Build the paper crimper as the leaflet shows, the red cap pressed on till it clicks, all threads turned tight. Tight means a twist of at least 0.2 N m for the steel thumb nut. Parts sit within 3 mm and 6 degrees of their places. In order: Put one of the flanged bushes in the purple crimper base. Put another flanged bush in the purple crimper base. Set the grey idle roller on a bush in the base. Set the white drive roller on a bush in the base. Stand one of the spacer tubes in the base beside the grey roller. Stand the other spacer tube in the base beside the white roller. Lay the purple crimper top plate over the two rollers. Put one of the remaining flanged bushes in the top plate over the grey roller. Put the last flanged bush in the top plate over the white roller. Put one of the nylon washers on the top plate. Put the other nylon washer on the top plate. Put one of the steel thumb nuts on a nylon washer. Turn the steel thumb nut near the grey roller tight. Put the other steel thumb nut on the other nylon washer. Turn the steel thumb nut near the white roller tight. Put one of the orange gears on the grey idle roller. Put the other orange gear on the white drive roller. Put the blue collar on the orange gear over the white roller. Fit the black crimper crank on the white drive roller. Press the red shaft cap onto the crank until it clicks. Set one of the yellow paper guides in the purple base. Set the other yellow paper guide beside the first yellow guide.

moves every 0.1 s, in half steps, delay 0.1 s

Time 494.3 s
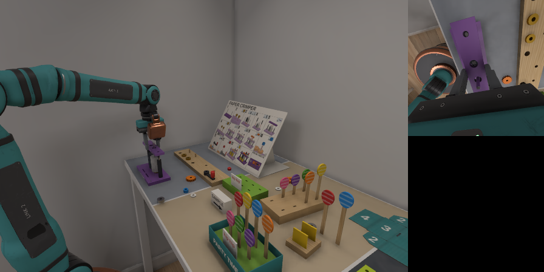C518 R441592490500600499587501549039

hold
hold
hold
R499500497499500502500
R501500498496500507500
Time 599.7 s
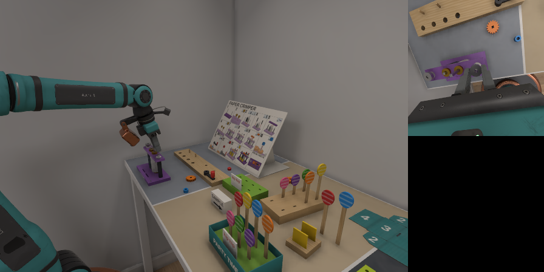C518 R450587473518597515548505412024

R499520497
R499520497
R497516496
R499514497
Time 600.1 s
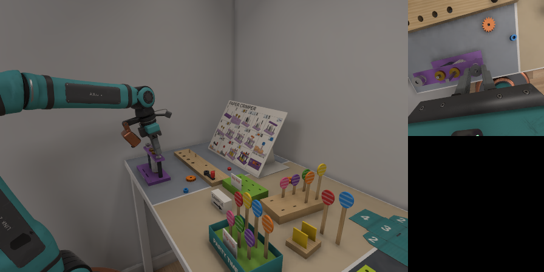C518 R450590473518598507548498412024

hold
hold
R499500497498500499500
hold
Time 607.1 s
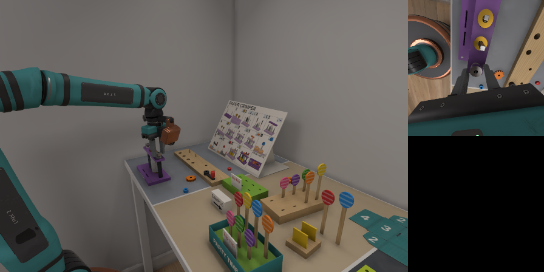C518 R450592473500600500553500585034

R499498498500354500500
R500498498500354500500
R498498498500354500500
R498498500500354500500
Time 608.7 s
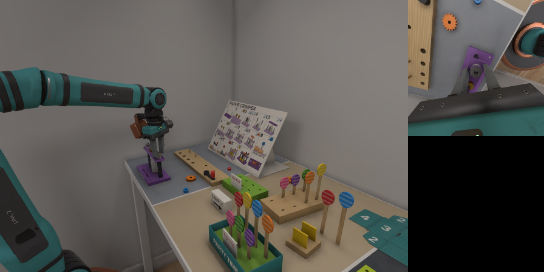C518 R450592473500600500473500404034

R499498498500384500500
R498498500500416500500
R498498500498452500500
hold
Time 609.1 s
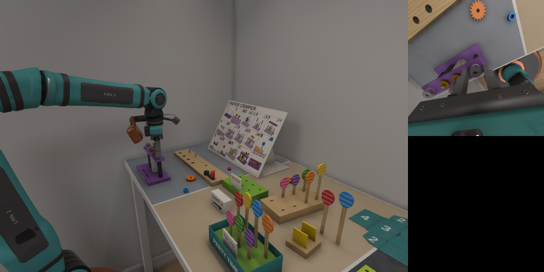C518 R450592473500600501526501403034

hold
hold
hold
R501498498500526500484
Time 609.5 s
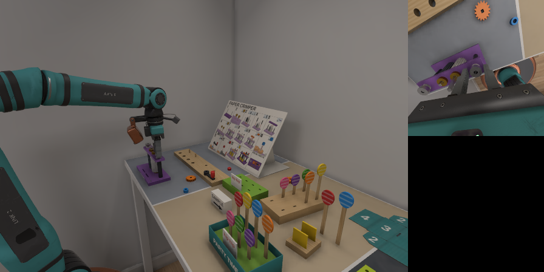C518 R450592473500600500531500405034

R501498498500554500500
R499498498500590500500
R498498498502614500500
R500498498500632500500
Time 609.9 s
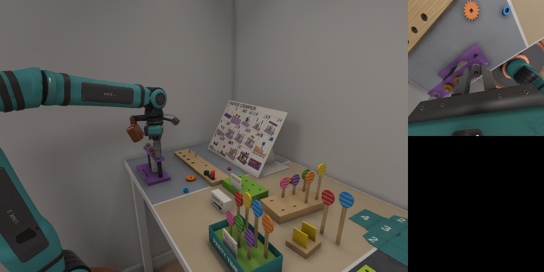C518 R450592473500600500491500400025

R500498498500638500492
R499498498500618500500
R499498498502590499500
R499498498500564500500
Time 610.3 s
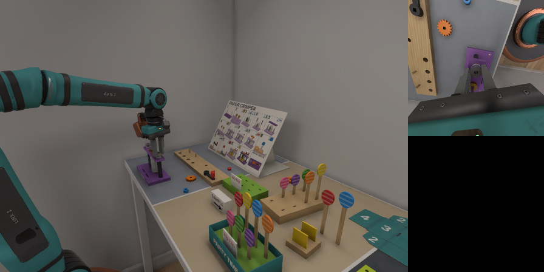C518 R450592473500600500434500425025

R500498497500552500500
R500498497500548500500
R500498497500548500500
R499498497500566500500
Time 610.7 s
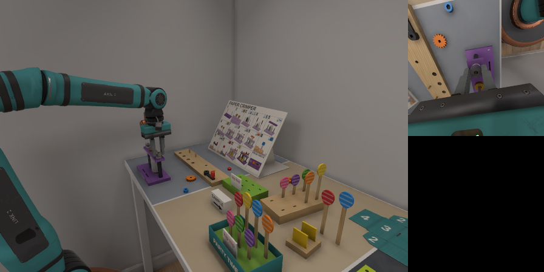C518 R450592473500600500414500449025

R501498498500594500500
R501498498500620500500
R501498498500634500500
R500498498500640500500
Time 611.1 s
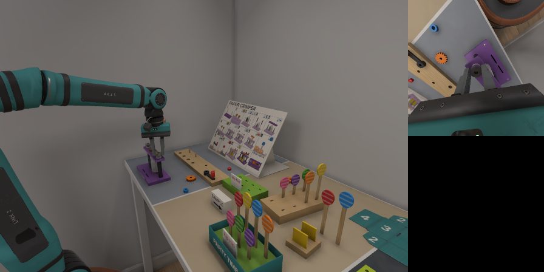C518 R450593473500600500401500510025

R500498498500642500500
R499498498500632500500
R501498497500604500500
R502498499499576498500
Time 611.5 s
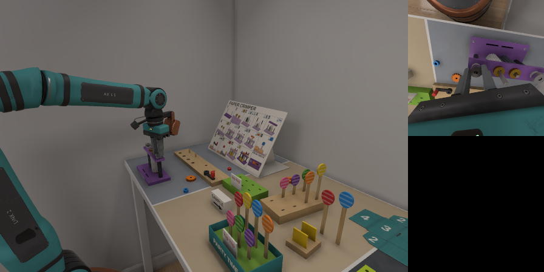C518 R450593473500600500434499575025

R501498499499556499500
R501498498500550500500
R501498498500548500500
R501498498500554500500
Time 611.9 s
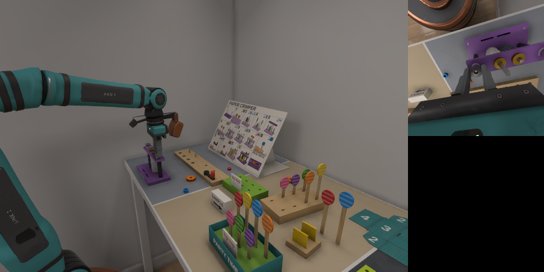C518 R450593473499600500460500592025

R501498498501580498500
R501498498501608498500
R500498498498630498500
R500498498500638500500
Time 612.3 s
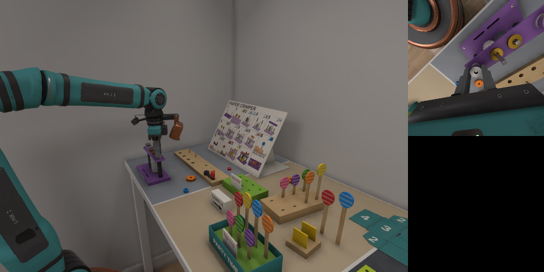C518 R450593473500600500513500599025

R502498498500640500500
R501498497500640500500
R501498497500642500500
R500498497500642500500
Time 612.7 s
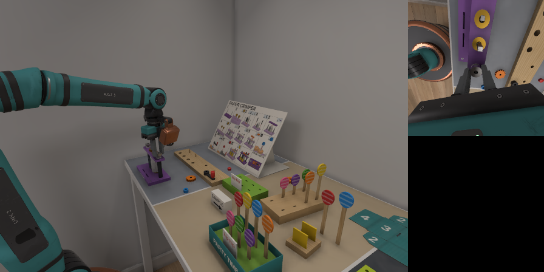C518 R450593473500600501580500560025

R500498497499642502500
R501498498499642502500
R501498496500624500500
R500498496500594500500
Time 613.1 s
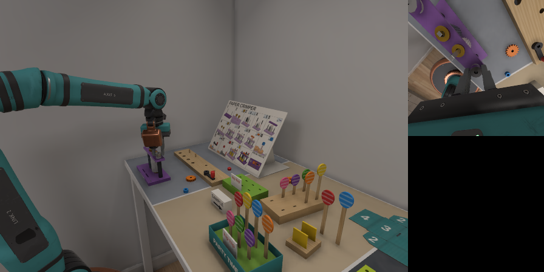C518 R450593473500600500600500494025

R499498496500560500500
hold
hold
hold
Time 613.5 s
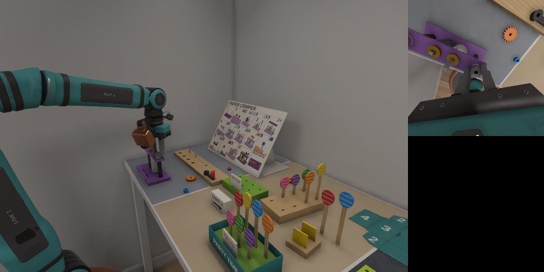C518 R450593473500600500592500460025

hold
R499498498500500500500
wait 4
R499498498500474500510
R501498497498446501509
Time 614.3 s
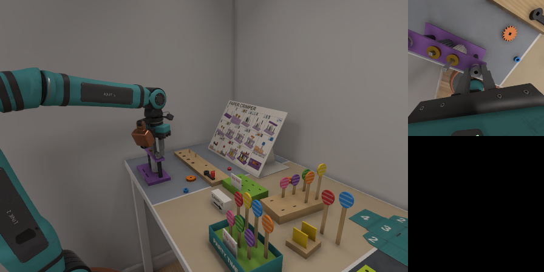C518 R450593473501600500592500460025

R501498497498410501500
R499498498500384500500
R498498498500368500500
R498498498500360500500
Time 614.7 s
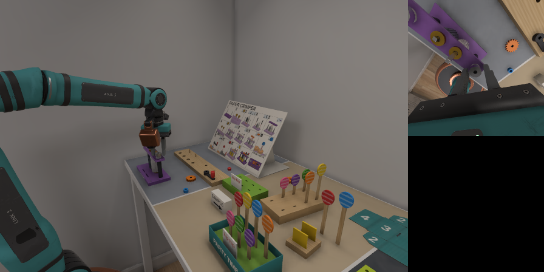C518 R450593473500600500600500500034

R498498498500358500500
R499498497500356500500
R498498499500356500500
R499498499501356499500
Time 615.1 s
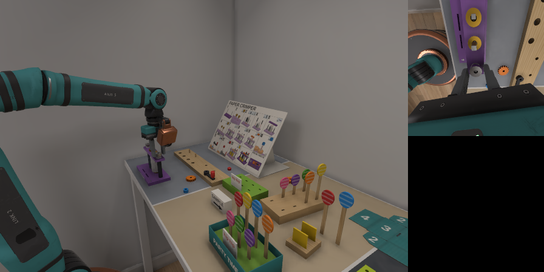C518 R450593473500600500570500572034

R499498498502358499500
R499498498502358499500
R500498498500358500500
R500498500500356500500
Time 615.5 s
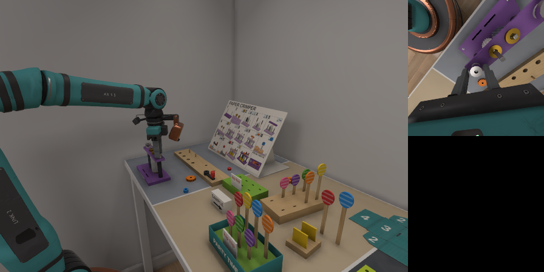C518 R450593473500600500485500599034

R498498500500356500500
R498498499500356500500
R498498499500356500500
R499498498500358500500
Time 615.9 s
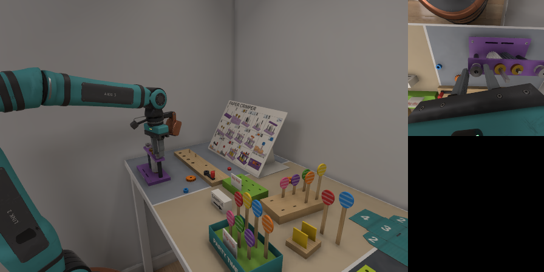C518 R450593473500600500418500557034

R499498498500358500500
R499498498500358500500
R500498498500356500500
R498498498500356500500
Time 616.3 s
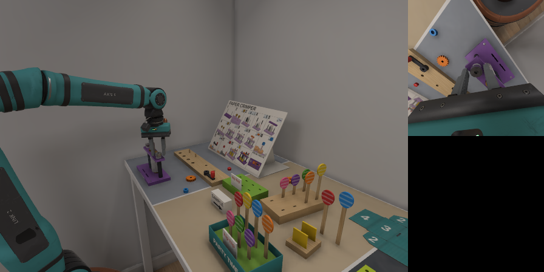C518 R450593473500600500402500479034

R499498497500356500500
R498498499500356500500
R499498499500358500500
R499498498498358501500
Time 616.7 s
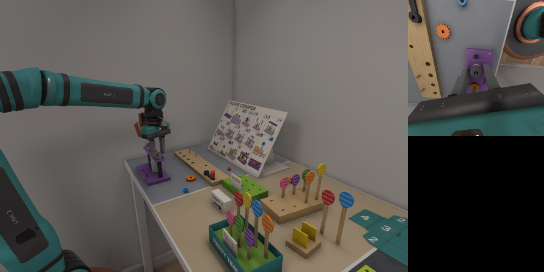C518 R450593473501600500440500420034

R499498498498358501500
R500498498500356500500
R500498500500374500500
R498498500500404500500
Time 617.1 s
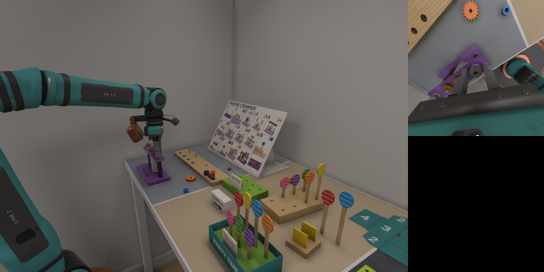C518 R450593473500600500517500401034

R498498499500440500500
hold
hold
hold
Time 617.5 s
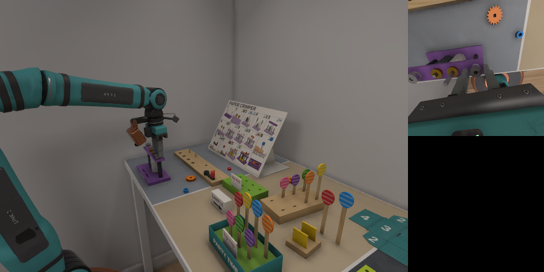C518 R450593473500600500558500418034

hold
R500498497500504500484
R500498497500524500500
R501498498500552500500
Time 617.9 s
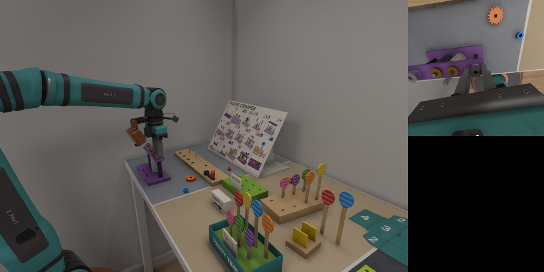C518 R450593473500600500558500418024

R501498498500586500500
R501498498500616500500
R501498498500634500493
R500498498500642500504
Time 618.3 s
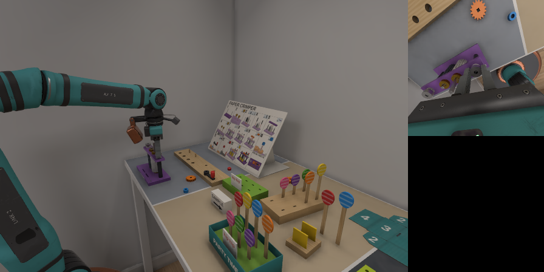C518 R450593473500600500503500400024

R500498498500644500500
R502498498500644500500
R501498497500644500500
R501498497500646500500
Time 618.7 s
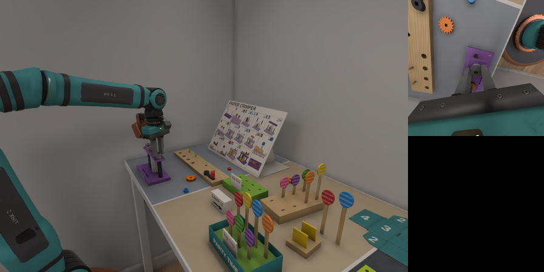C518 R450593473500600500437500422024

R500498497500646500500
R499498497500646500500
R501498498500644500500
R501498496500644500500
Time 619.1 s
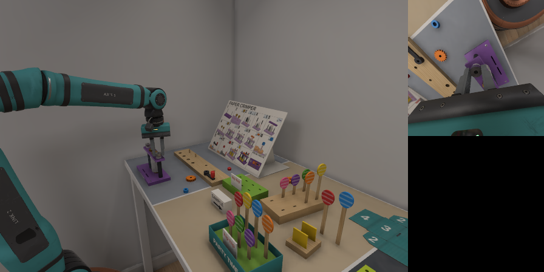C518 R450593473500600500400500503024

R500498498500644500500
R501498498500646500500
R501498497500646500500
R500498497500646500500
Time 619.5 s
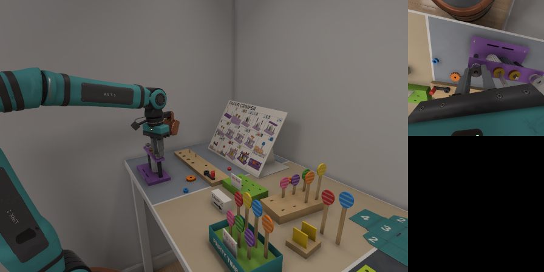C518 R450593473500600500427500568024

R500498497500644500500
R499498497500644500500
R501498498500644500500
R500498498500646500500
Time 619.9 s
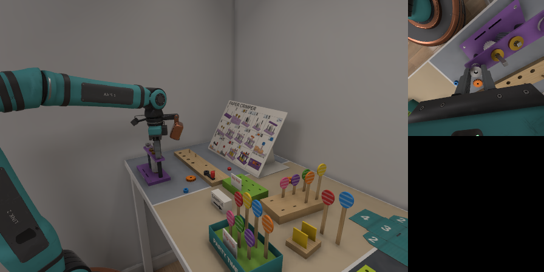C518 R450593473500600500510500600024

R500498498500644500500
R499498498500644500500
R501498497500644500500
R500498497500644500500
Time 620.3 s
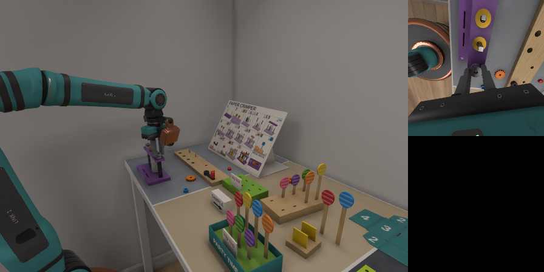C518 R450593473500600500573500569024

R500498497500644500500
R501498498500644500500
R500498498500626500500
R500498498500596500500
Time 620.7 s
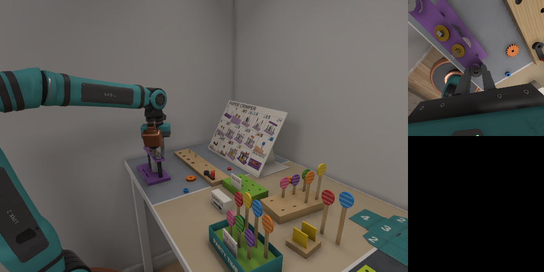C518 R450593473500600500599500485024

R500498498500560500500
hold
R501498497500512500500
hold
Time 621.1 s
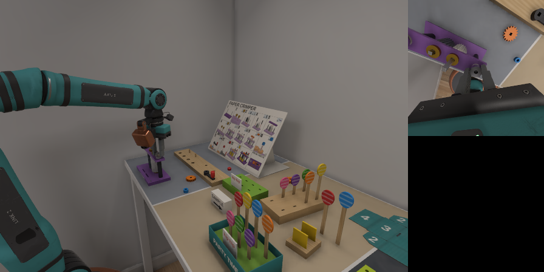C518 R450593473500600500592500460024

hold
hold
R499498498500500500500
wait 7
R499498498500474500510
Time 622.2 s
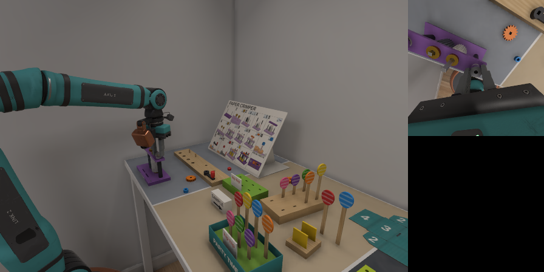C518 R450593473500600500591500459024

R501498497500446500500
R501498497500410500500
R499498498500384500500
R498498498500368500500
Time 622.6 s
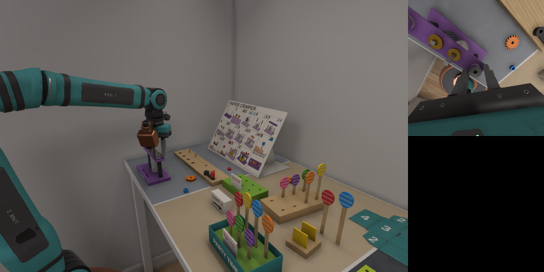C518 R450593473500600500600500500034

R498498500500360498500
R498498500500358498500
R498498499501356498500
R499498497500356500500
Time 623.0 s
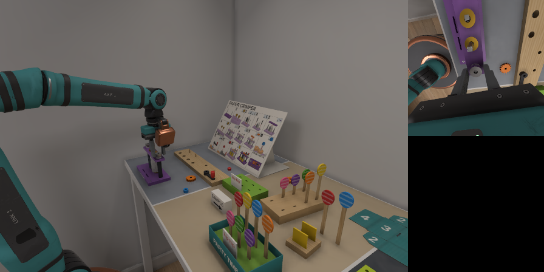C518 R450593473500600500577500564034

R500498497500356500500
R499498498500356500500
R499498498500356500500
R498498498500356500500
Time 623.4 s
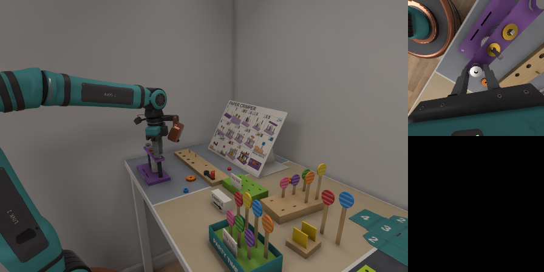C518 R450593473500600500495500600034

R500498498500358500500
R498498499502358501500
R498498499502358501500
R498498499500356500500
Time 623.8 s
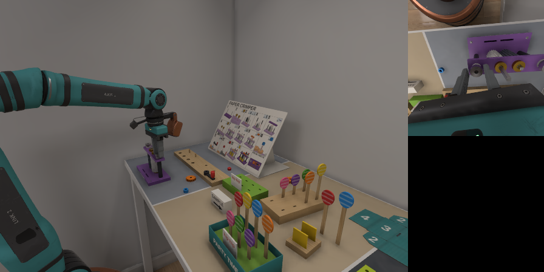C518 R450593473500600500424500565034

R499498498500356500500
R499498498500356500500
R499498498500356500500
R500498498500356500500
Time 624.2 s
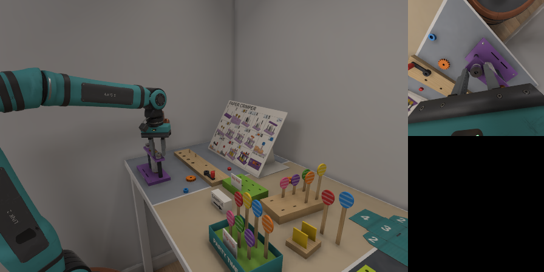C518 R450593473500600500401500489034

R500498498500356500500
R500498500500358500500
R498498499500358500500
R499498499500358500500
